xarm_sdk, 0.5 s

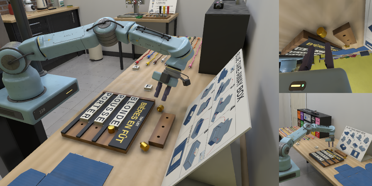R 685 108 63, -22 -44 -87, 89 -45 1, 30. Base. Camera 869 -551 473, -35 80 -49, 93 38 -4
arm.set_servo_cartesian([684.8, 108.5, 63.1, 179.6, 29.1, 62.8])
arm.set_gripper_position(354)
base.move(0.0, 0.0, 0.0)

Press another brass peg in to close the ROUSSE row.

arm.set_servo_cartesian([689.1, 114.2, 56.1, 179.4, 35.7, 79.1])
base.move(0.1, 0.2, 0.0)
